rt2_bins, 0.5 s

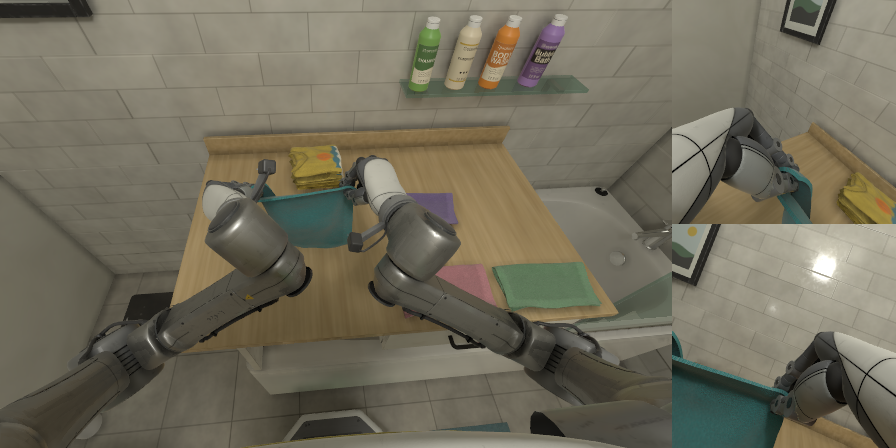R 554 -45 1162, 57 31 -76, 80 0 60, 0, tips 17 41 135, 26 55 136, 7 55 137, -11 51 132. L 552 147 1162, 70 -30 -64, -38 -93 2, 0, tips 16 -39 136, 26 -53 135, 6 -53 137, -11 -51 132. Base. Head -5 52. Camera 130 25 1591, 61 -7 -79, -8 -100 2

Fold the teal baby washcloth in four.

0 128 128 128 128 128 128 254 128 128 128 128 128 128 128 128 128 128 128 128 128 128 128 128 128 128 255 128 128 128 128 128 128 128 128 128 128 128 128 128 128 128 128 128
